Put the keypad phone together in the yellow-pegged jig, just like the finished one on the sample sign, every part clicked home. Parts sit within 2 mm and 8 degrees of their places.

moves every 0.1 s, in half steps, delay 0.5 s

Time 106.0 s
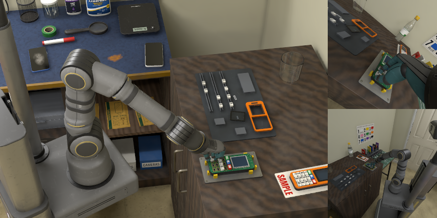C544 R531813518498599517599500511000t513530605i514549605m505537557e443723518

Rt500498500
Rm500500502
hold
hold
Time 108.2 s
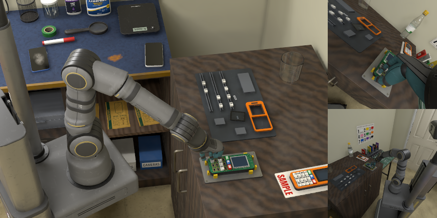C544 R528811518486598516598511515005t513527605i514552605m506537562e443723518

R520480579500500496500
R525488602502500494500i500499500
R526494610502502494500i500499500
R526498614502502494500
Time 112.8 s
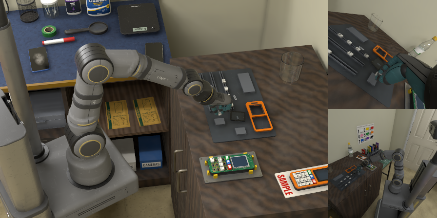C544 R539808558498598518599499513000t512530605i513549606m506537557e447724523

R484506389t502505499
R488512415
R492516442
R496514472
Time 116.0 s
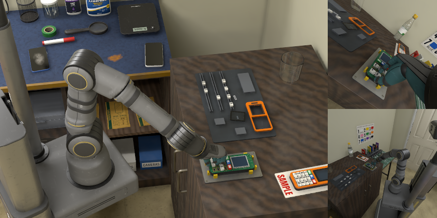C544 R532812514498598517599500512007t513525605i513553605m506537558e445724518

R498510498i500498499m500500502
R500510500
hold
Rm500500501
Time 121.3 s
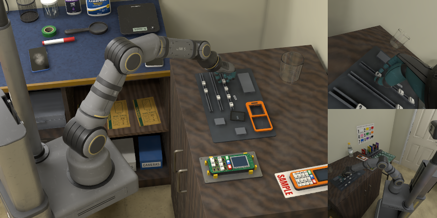C544 R547817611497598517599500513007t513525604i513554606m505537562e467739552

Rt500503500i500497500
Rt500502500i500497499
Rt500503499i501496498m500500498
R500492498t500505499i501494498m501500497
R500478498
R497462482m500500497
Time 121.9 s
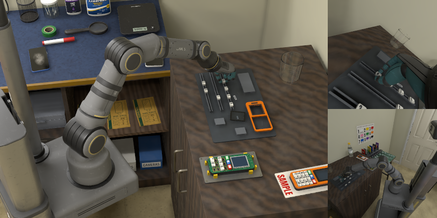C544 R547817612497598517599500513002t513528604i513549606m505537562e467739552

R493454452m500500497
R490458418
R486472393
R484486381
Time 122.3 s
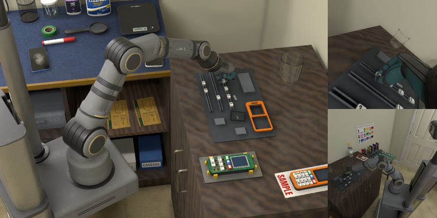C544 R547816611497598517599500513001t513529604i514548605m505537561e467739552

R481496375
R483500373
R483500373
R483500375
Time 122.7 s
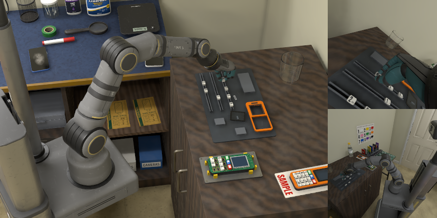C544 R546809605498598518599500513001t513529605i514548605m505537557e464734546

R483500375
R483500375
R483500375
R481500373
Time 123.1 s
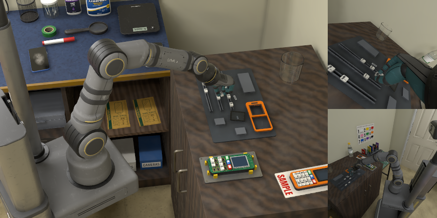C544 R543808582498598518599500513001t513529605i514548605m505537557e457728533

R481500373
R483500375
R483500375
R483502377
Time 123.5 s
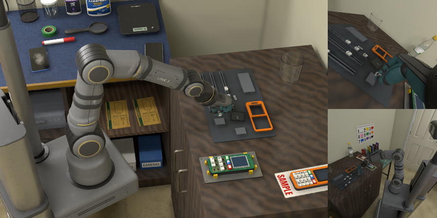C544 R540808560498598518599500513001t513529605i514548605m505537557e450724524

R484504381
R487508399
R491514426
R495516458
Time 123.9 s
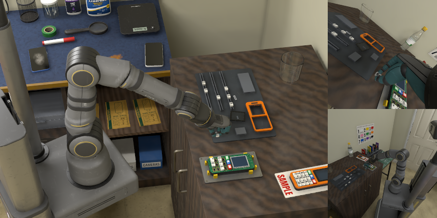C544 R536808537498598518599500513001t513529605i514548605m505537557e444724520

R499512482
hold
hold
hold
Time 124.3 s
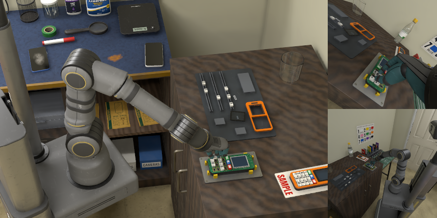C544 R533809513498598518599500513001t513529605i514548605m505537557e444724518

hold
Rt501506498
hold
R502500502
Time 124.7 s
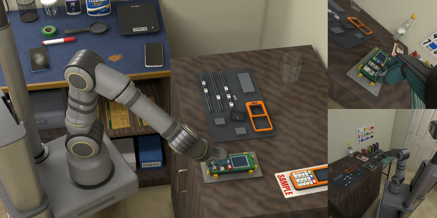C544 R532810510497598517599500513001t513529605i514548605m505537557e446724518

hold
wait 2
R502504500500502500500
R502508500500504500500
R502512500500504500500
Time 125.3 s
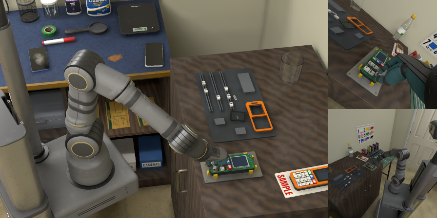C544 R533810510497598517599500513001t513529604i514548605m505537557e446724518

R500512502500504500500
hold
Rt500504499i500496499
R500500500t500501500i500499500
Rt500499500i500501500
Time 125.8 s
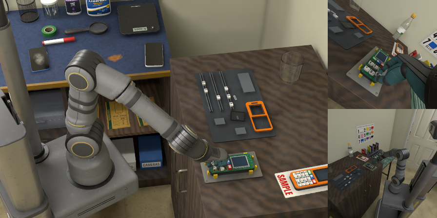C544 R533812510498598517599500512001t513529604i514548605m505537557e446724518

Rt500499500
R500500500t500498500i500502500
Rt500498500i500502500
hold
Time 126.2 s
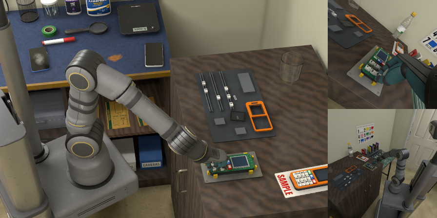C544 R533813510498598517599500511001t513529604i513548606m505537557e446724518

R500498500t501500500i500502500m500500501
R500496500t500501500
R502488500
R500484500500500502500t499500500m500500502
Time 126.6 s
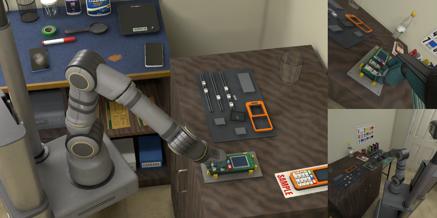C544 R532813510498598517599500511004t513527605i513550606m505537557e446724518

R494484498499494512500
R486492497498490522500t500499500m500500502
R486500495498490522500m500500502
R492506497
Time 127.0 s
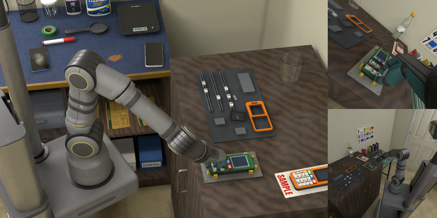C544 R532812510498598517599500511005t513527605i513552606m505537558e446724518

R498508500m500500502
R500510500
hold
Ri499500500
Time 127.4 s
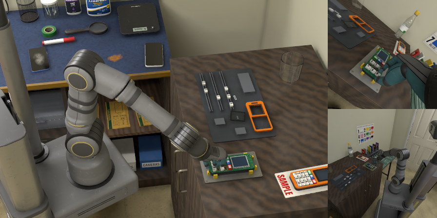C544 R530810510489598516599508514005t513526605i513552606m506537560e445724518

hold
R500506500i499501500
hold
R500504502t500499500i499503500
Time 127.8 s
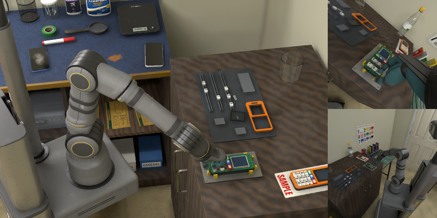C544 R530811509486598516598512516006t513526605i513552606m506537562e447724518

R503490510498500500500
R504478526i499503500
R510472559496500498500
R512478591496500496500
R516488615494500494500i500499500
R519494623493500492500i500499500
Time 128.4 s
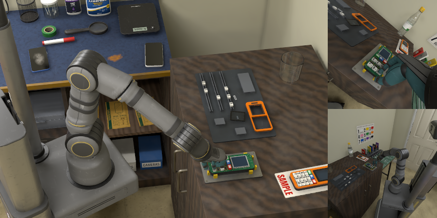C544 R530811509486598516598511516006t513526605i513552605m506537562e447724518

R519498627493500492500
R519500627493502492500
R517500629496502494500
R517500629496500494500
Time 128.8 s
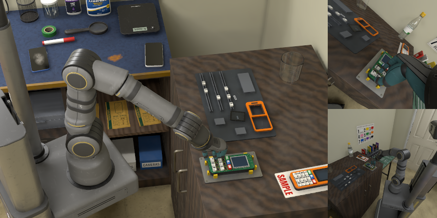C544 R531807518487598514598511515008t513525605i513554605m506537562e443724519

R517500627496500494500
R519500627493500492500
R519500627493502492500
R519502625493502492500
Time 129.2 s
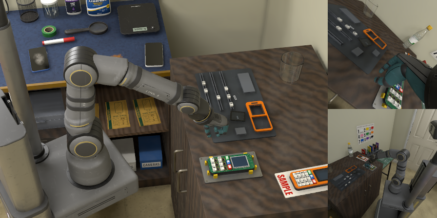C544 R534807543492599508599507515007t513525605i513553605m506537562e445724522

R516508619495502492500
R516518607496500494500
R511530575498500494500
R507536542498500496500
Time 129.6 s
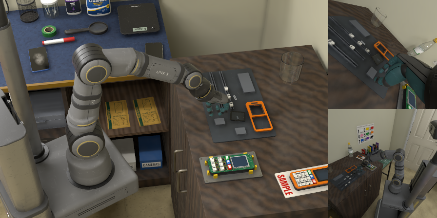C544 R537807567495600504599504515007t513525605i513553605m506537562e452725527

R503528514
hold
hold
hold
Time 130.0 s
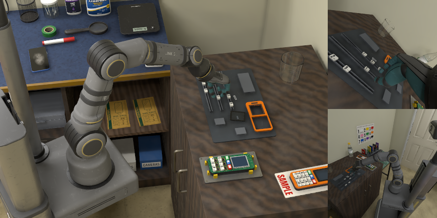C544 R540808586498600501599501514007t513525605i513553605m506537562e459728534

hold
hold
hold
R500500496
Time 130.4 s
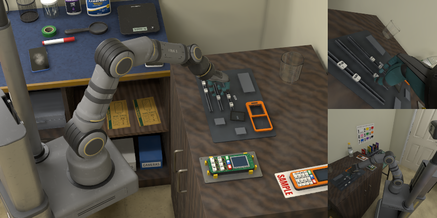C544 R541813591500600500599500514007t513525605i513553605m506537562e462731539

hold
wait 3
R502506500
R502512500
R502516500
